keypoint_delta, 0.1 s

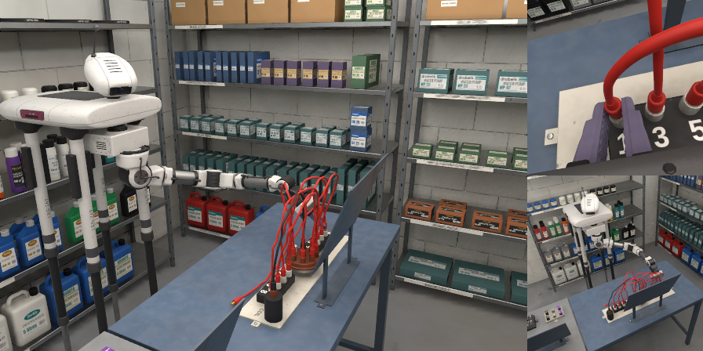R 236 746 1627, 67 65 -35, -47 0 -88, 15. Base. Camera 835, 0 31 95, 100 1 0

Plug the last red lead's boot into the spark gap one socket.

R498513501493500487507500513 B500500500
